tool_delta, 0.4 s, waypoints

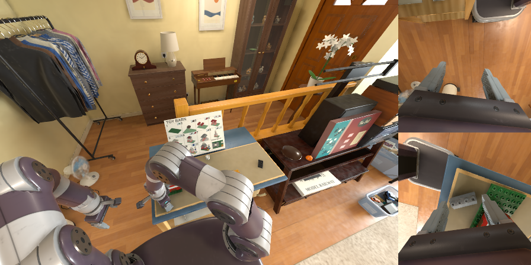R -187 758 254, -1 100 0, -73 -1 69, 71. L -423 721 184, 0 100 0, 3 0 -100, 76. Base. Camera 821, 0 69 73, 100 0 0

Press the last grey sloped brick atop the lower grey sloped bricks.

R499500500500500476500 L499501500 B500500500
